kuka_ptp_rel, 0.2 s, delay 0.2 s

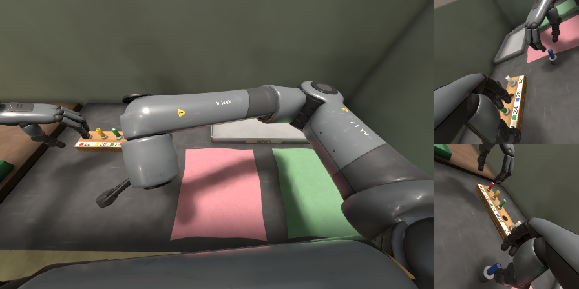R joints 81 24 -64 119 -134 90 -105, 348 158 901, 9 4 -100, 86 50 10, 33, tips 17 22 124, 26 72 125, 6 72 125, -15 72 121. L joints 0 58 32 116 101 -99 -38, 439 399 941, 4 -8 -100, -49 87 -9, 47, tips 17 -15 124, 26 -78 125, 6 -78 125, -15 -78 121. Torso joints 536. Base. Camera 124 -5 1283, 60 -5 -80, -8 -100 0

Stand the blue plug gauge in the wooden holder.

R: PTP_REL {A1 -0.96, A2 0.26, A3 -2.00, A4 0.17, A5 -1.75, A6 -1.34, A7 0.77}
R: GRIP(21.7)
R: SET_thumb({thumb_x 0.0, thumb_y -1.0, thumb_z 1.7})
R: SET_index({index_x -0.1, index_y -0.9, index_z 1.0})
R: SET_middle({middle_x 0.0, middle_y -4.2, middle_z 0.8})
R: SET_ring({ring_x 0.4, ring_y -4.8, ring_z 0.0})
L: PTP_REL {A1 0.00, A2 0.01, A3 0.00, A4 0.05, A5 0.00, A6 0.01, A7 0.05}
L: GRIP(47.0)
